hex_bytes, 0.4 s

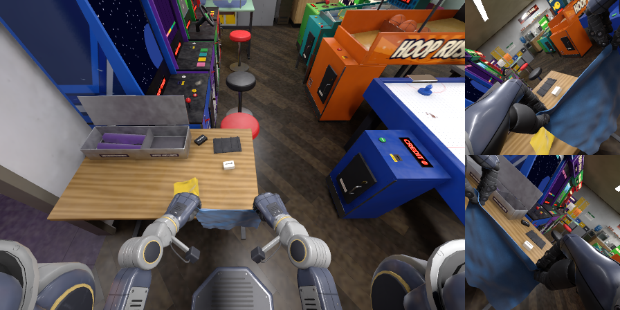R 85 592 230, -13 94 32, -35 -35 87, 0, tips 15 37 125, 22 49 125, 5 47 126, -12 47 122, -28 49 110. L -119 591 230, 13 94 32, -35 35 -87, 0, tips 14 -41 124, 17 -52 126, 4 -47 125, -12 -47 122, -28 -62 109. Base. Head 0 52. Camera 834, 0 79 62, 100 0 0

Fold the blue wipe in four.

800800800800800800FFF800800800800800800800800800800800800800800800800800800800800800FFF800800800800800800800800800800800800800800800800800800800800
